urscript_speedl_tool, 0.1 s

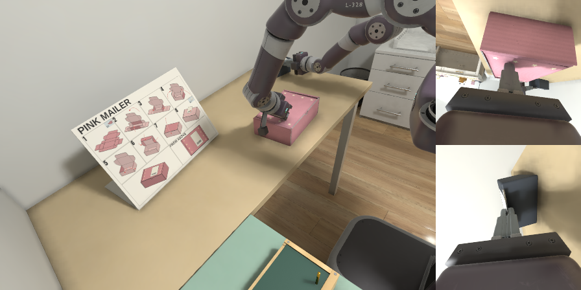R 267 528 1218, -51 21 83, 10 98 -18, 3. L 158 512 736, 45 74 50, -74 0 67, 0. Base. Camera 605, -10 64 77, 99 15 0

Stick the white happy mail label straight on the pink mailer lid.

speedl(in_tool([-0.001, -0.003, -0.005, 0.00, 0.00, 0.00]), a=5) # right
rq_move(255) # right
speedl(in_tool([0.000, 0.000, 0.000, 0.00, 0.00, 0.00]), a=5) # left
rq_move(254) # left
set_base([0.000, 0.000, 0.00])
